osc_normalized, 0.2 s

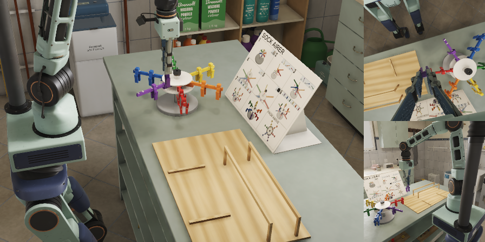R 413 108 1128, 0 0 -100, 0 100 0, 14. Base. Camera 7 -1444 1980, 24 80 -55, 96 -28 0

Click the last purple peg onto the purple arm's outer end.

[-0.174, 0.304, -0.056, 0.007, 0.011, 0.348, 1.00, 0.000, 0.000, 0.000]
